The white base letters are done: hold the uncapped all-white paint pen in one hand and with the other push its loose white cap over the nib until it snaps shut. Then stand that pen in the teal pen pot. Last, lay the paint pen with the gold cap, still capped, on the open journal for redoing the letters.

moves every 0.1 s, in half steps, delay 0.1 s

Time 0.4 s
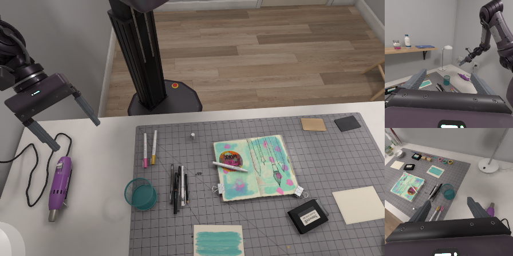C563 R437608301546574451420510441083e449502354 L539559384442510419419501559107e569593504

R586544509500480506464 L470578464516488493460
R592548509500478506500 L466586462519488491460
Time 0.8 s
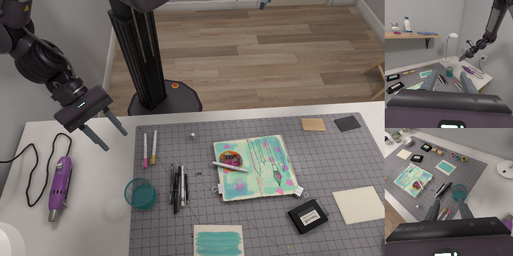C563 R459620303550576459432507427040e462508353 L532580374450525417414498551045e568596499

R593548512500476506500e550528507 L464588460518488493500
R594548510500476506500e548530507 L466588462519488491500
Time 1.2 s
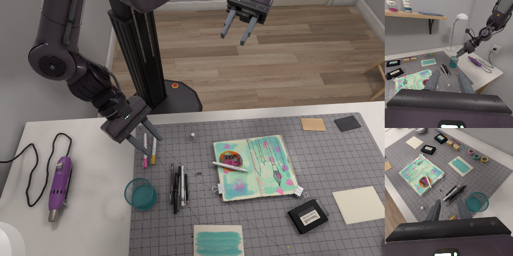C563 R478630304553578468444504417040e470513354 L525597366458538417410497544045e568600492

R593548512500476506500e573556524 L466588462518488493500
R595550514500476506500 L466588462518488493500
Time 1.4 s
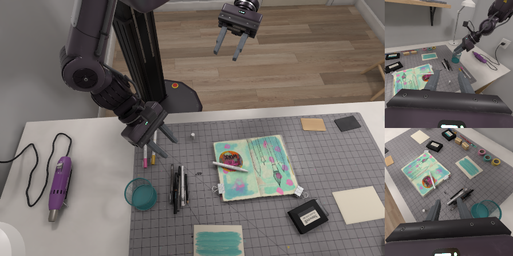C563 R491637305554580474453502412040e481521358 L521610360464546419408496538045e565605483

R591550511500478506500 L466588462519488491500
R592548509500478506500 L466586462519488491500
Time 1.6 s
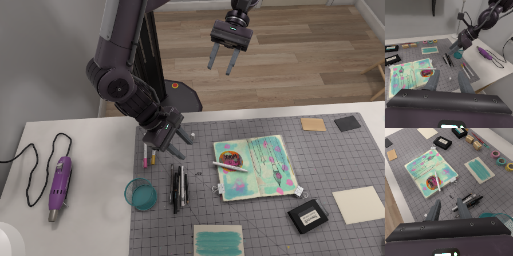C563 R499641306554581477459502409040e484523359 L518617357468551420406496535045e564606480

R586548509500478506500 L466586462518488493500
R578548509500480506500 L466586464518488493500
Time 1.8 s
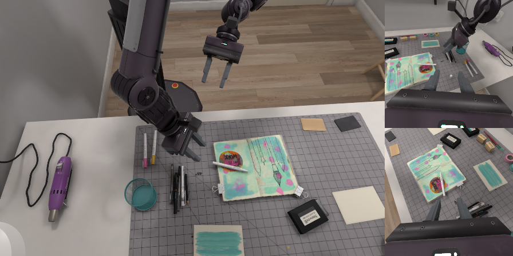C563 R509647307554582482467501406040e488528360 L514627352473558423405497531045e562609474

R562552506500486504500 L466586464518488493500
R544556503500492502500 L466586464519488491500e459520440
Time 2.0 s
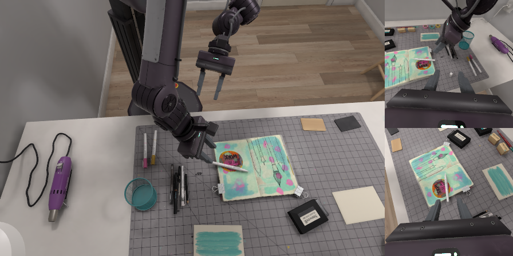C563 R518653308553584486474500403040e491533361 L511637348478564426404497526045e558611468

R526552500e515554491 L470582466516490493500e459516446
R514544499e512548495 L474576468514492495500e465510454
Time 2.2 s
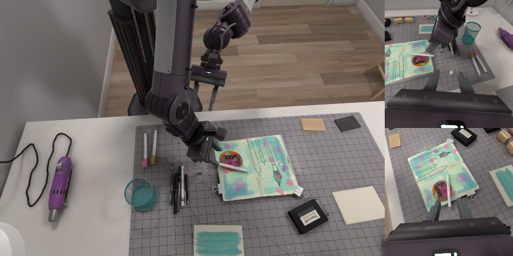C563 R522660308553584488476501403040e493538360 L507647344483570430402499522045e554613461

R506526500e506532494 L482566473508494496500
R502508502 L489562477504496498500
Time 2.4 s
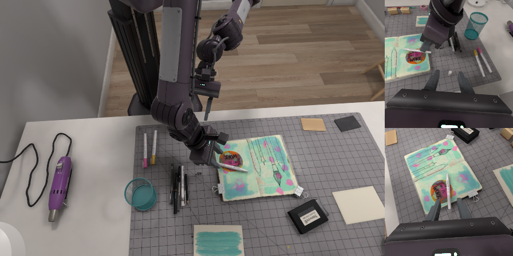C563 R523664307553584488476501403040e494543360 L505655340486574434402499519045e550614456

L495552484
R500498502 L497538488
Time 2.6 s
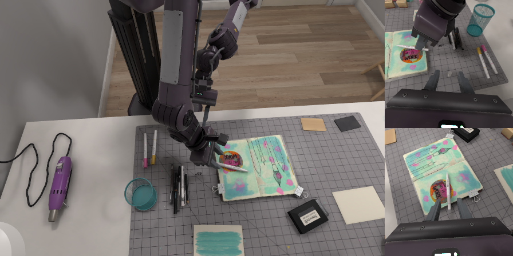C563 R523665307553584487476500403040e495545360 L504662337488575435402500518045e548615453

L498522492
L500508498
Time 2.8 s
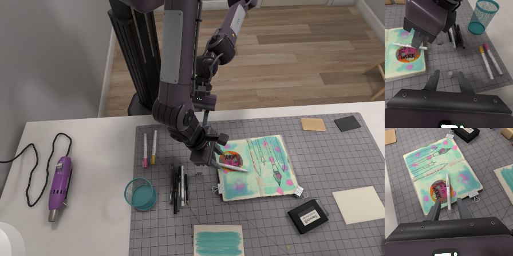C563 R524665307553584487476500403040e495545360 L503666336488574434402500518045e546615452

hold
hold
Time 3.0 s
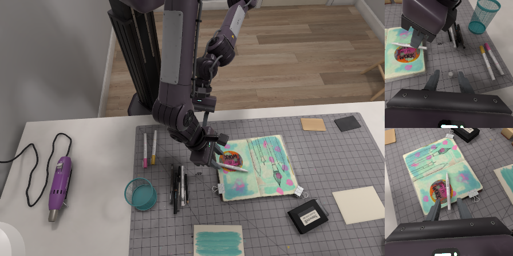C563 R523665307553584487476500403040e495545360 L503666336487574434402500518045e546615452

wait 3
R500496504 L500496504
hold
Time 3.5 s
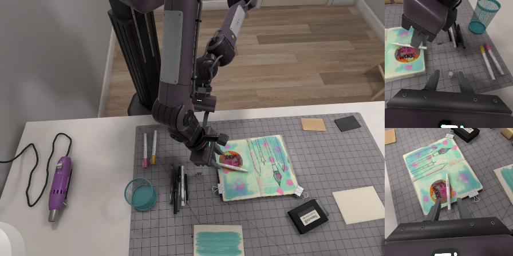C563 R523665307553584487476500403040e495545360 L503666336487574434402500518045e546615452

R500496504
hold
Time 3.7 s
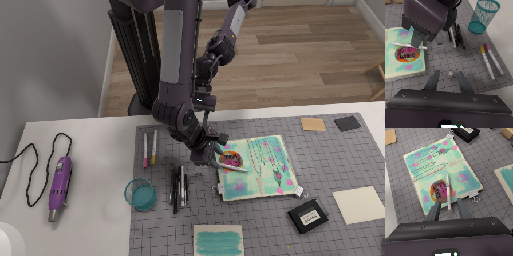C563 R523664307553584487476500403040e495545360 L503666336487574434402500518045e546615452

hold
R502512504 L494510500
R504526504 L490522497
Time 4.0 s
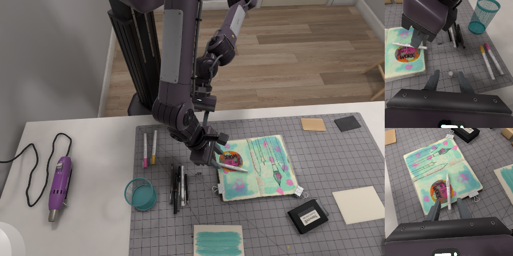C563 R524665307553584487476500403040e495545360 L503667336487574434402500518045e546616452

R506534502500502500500e506538496 L490532493
R508536500e506536500 L492534492
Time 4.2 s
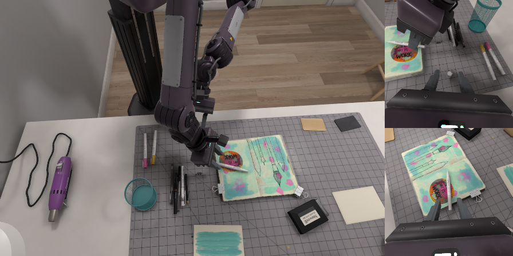C563 R524668307553584487476500403040e495547359 L502670335487574434402500518045e545616451

R508532502e504534498 L494530492
R506524502 L496524494
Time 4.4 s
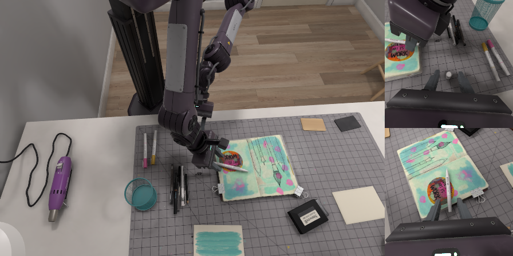C563 R525673307553584487475500403040e496551359 L501674333487574434402499518045e544616450

R504512502
hold
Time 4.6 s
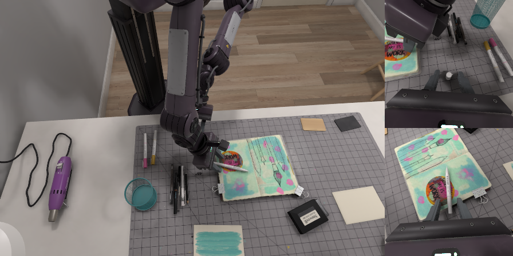C563 R526674307553584487475500403040e496554359 L501676333487574434402500518045e543617449

L502500502
R502504502500500500460 L502500502500500498460
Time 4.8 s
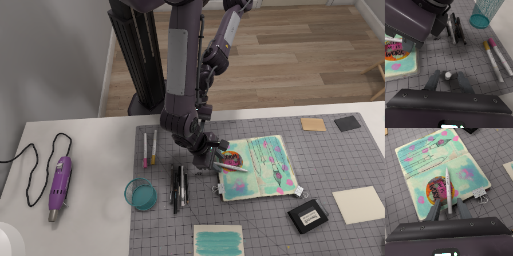C563 R526675307553584487475500403040e496554359 L501676333487574434402500518045e543617449

L502500502500500498460
L500498500500500500460
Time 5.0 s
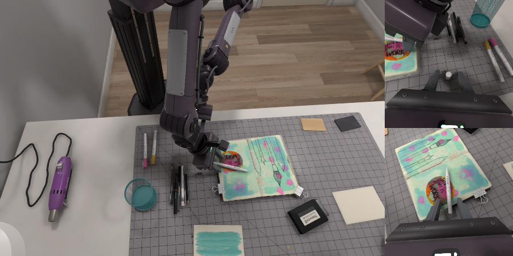C563 R526675307553584487475501403040e496554359 L501676333488574434402500518045e543617449

hold
L500498502
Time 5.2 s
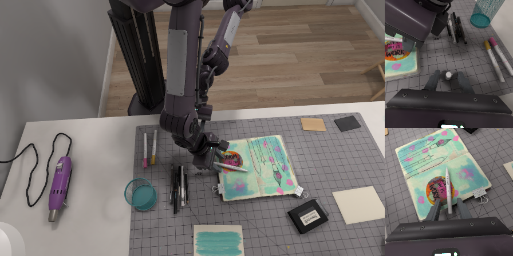C563 R526675307553584487475501403027e496554359 L501676333488574434402500518032e542617449

L500498502500500500467
hold
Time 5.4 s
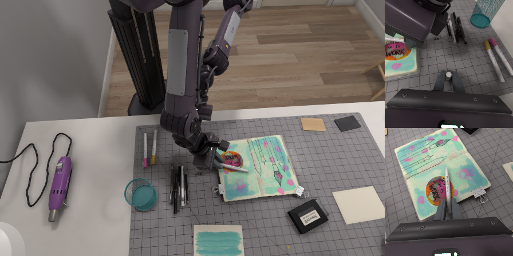C563 R526674307553584487475500403011e496554359 L501676333488574434402500518015e542617449

L500498502
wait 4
R500490504e507502514 L500486502
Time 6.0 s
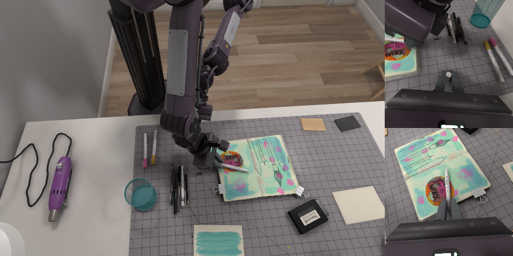C563 R526674307553584487475500403010e496554359 L501676333488575434402500518014e543617449

R498470506e515498525 L500470502
R494442506498496500500 L502448504498500504500
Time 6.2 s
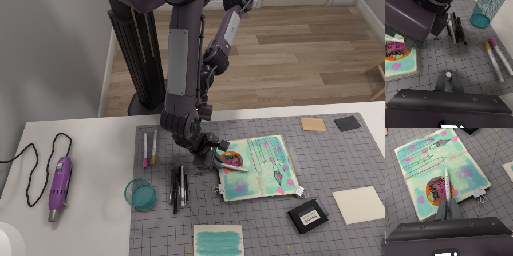C563 R526673307553584487475501403010e497553362 L501674333488575434402500518014e543616449

R488422507496490498500 L502432508498502508500
R475424511496480496500 L507426510497504516500e515498515
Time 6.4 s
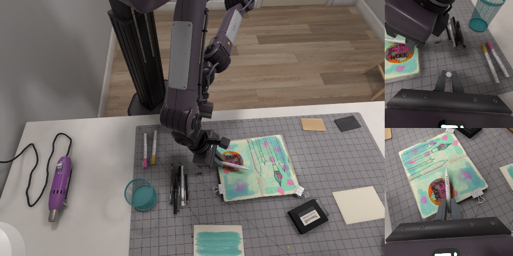C563 R525668307553584487476500403010e498551364 L501670333487574434402499518014e544616449

R463438514494470496500 L515432511495506524500
R459450516494466496500 L521444511492508530500
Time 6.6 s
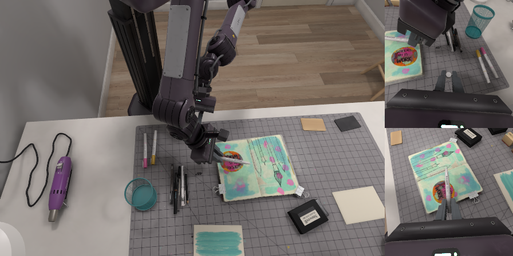C563 R523660308555583489483498401010e498547365 L502662334482572433402494519014e546615451

R459456516494466496500e480480471 L521450511492510530500
R459458518492466496500e476478467 L521450513492510530500
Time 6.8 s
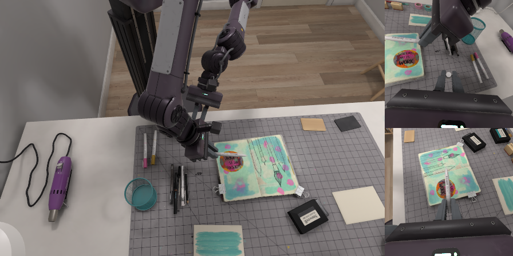C563 R518654310557582494496496400010e497545364 L504655335473568432404484523014e548615454

R457458517492466494500e478486469 L521450513492508530500
R457458517494466494500e470478464 L519450513492508530500
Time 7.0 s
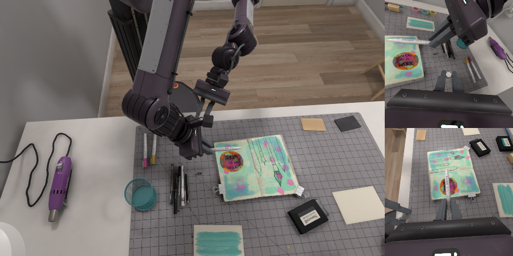C563 R514650311559581499508493401010e494542360 L507650336463562431407474527014e550615457

R457458517494466496500e458464459 L521450513492508530500
R457458517494466496500e452456461 L521450513492508530500
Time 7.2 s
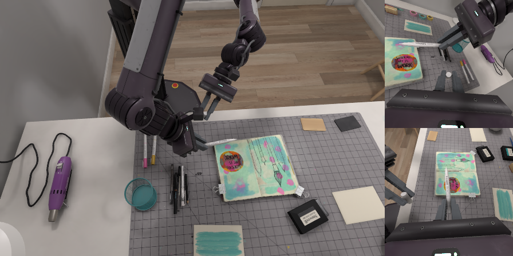C563 R509645313561579505521490403010e491539357 L509645337454556431412464530014e552615459

R457458517494466496500e450456465 L523450515492510530500
R457458517492466496500e448456469 L521450515492510532500
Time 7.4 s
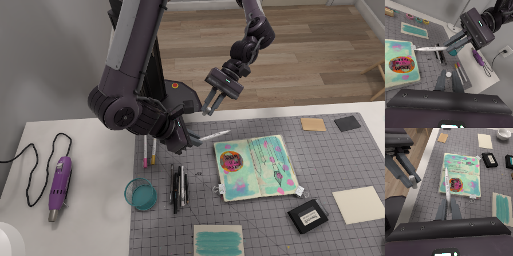C563 R504641315561579511533487407010e486534353 L512639338446548431417456534011e553614461

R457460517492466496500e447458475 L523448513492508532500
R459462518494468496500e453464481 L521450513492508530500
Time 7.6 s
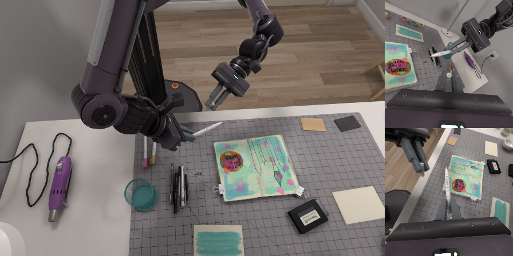C563 R500636316561578516545484412010e480529350 L514634340438539432424447538012e554614462

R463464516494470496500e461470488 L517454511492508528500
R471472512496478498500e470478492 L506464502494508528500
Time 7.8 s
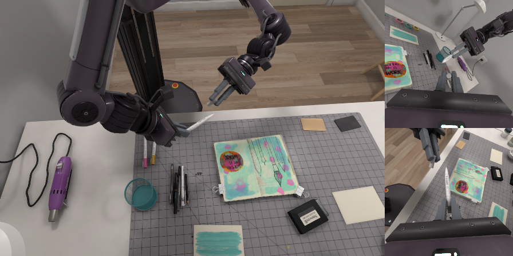C563 R494631318560577523557480420010e473523347 L517627341431528433434438543012e554613462

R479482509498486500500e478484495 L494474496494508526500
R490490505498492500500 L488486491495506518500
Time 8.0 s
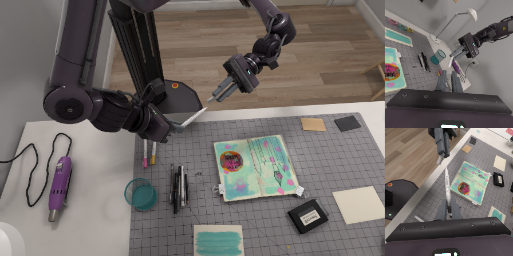C563 R492629319559577526562478424010e471521347 L517624341428521434440434545012e554613461

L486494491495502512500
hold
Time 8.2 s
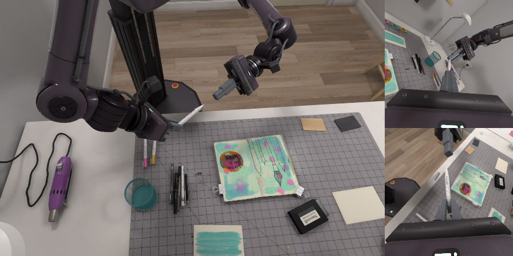C563 R490628319558577527564478427010e470520347 L516623340425514436446431548000e553613459

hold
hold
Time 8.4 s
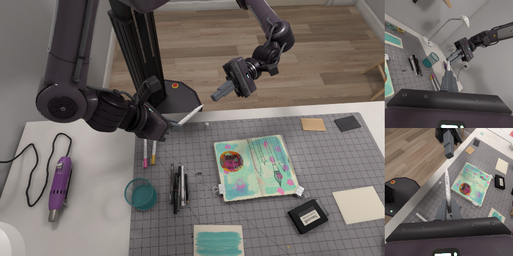C563 R490628319558577527564478427010e470520347 L515622339424511436448430549000e552614458

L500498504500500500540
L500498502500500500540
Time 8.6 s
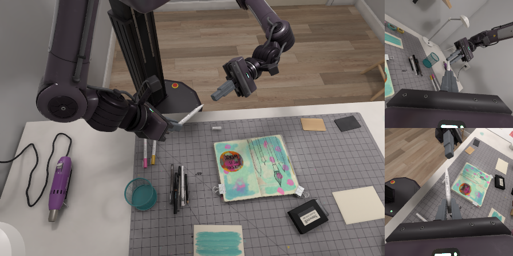C563 R490628320558577527564478427010e470520347 L515622339424511436448430549000e552614458

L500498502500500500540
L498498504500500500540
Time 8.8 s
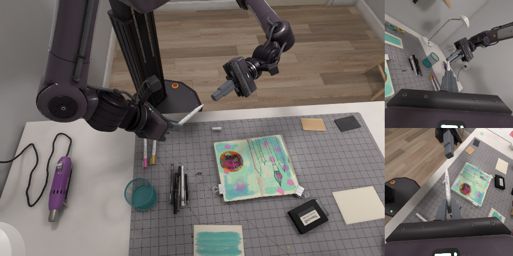C563 R490628320558577527564478427010e470520347 L516622339424511436448430549000e552614458

L498498504500500500540
L500498504500500500533
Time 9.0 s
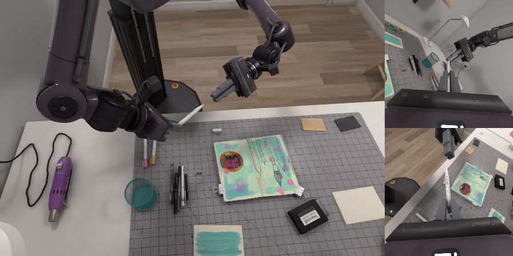C563 R490628319558577527564478427010e470520347 L515622339424511436448430549019e552614458

hold
hold
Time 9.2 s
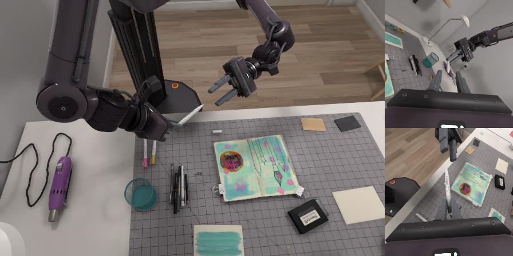C563 R490628320558577527564478427010e470520347 L515622339424511436448429548041e552614458

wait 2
L500500502
R500508504e500514498 L500510502e500508496
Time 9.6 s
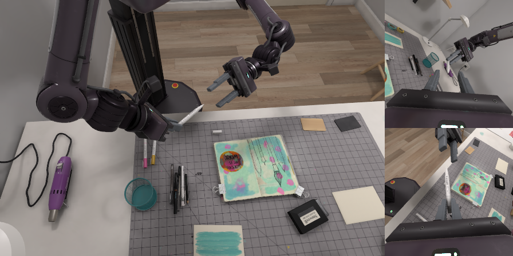C563 R490628319558577527564478427010e470520347 L515622339424512436448429548045e552614458

R500526502e500530498 L498524504e500526496
R500540502e500544496 L500540504e500538496
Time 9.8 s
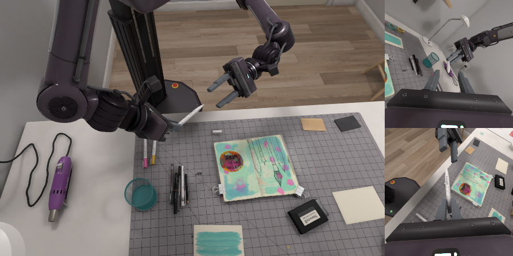C563 R490629320558577527564478427010e470521347 L515623339424511436448430549045e552614458

R500548502e500550494 L500550502e500540496
R500548504e502550494 L500550502e500540496
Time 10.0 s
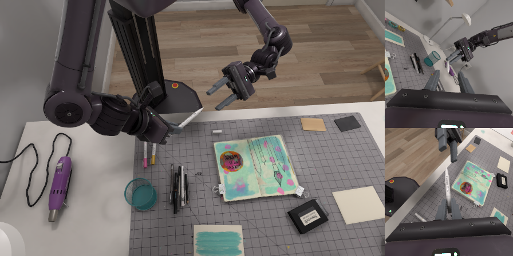C563 R490633319558577527564478427010e470526347 L515628339424512436448429548045e552619458

R498544504e502546496 L500542504e500540496
R498538504e500544498 L500536504e500538496
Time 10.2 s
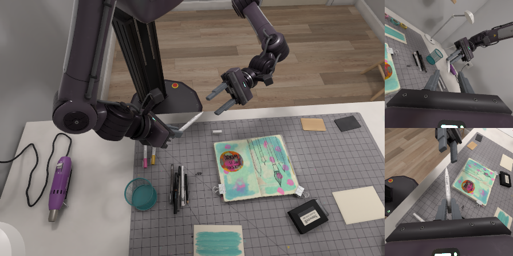C563 R490639319558577527564478427010e470531346 L515634339424512436448429548045e552624458

R500536502e500542498 L498536504e500538496
R500536502e500542500 L500536502e500538496
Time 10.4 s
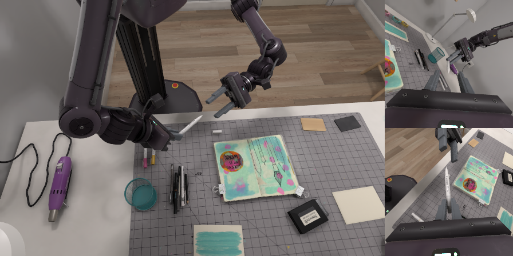C563 R490644320558577527564478427010e470536346 L515638339424511436448429548045e552628458

R500528502e500536504 L500528502e502538496
R500514504e500522504 L500514502e502524496
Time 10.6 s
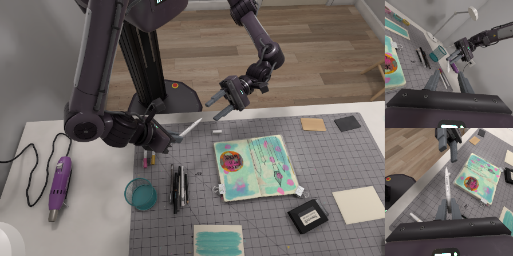C563 R490648320558577527564478427010e470540346 L515643339424511436448429548045e552633458

R500500504 L500502504
hold
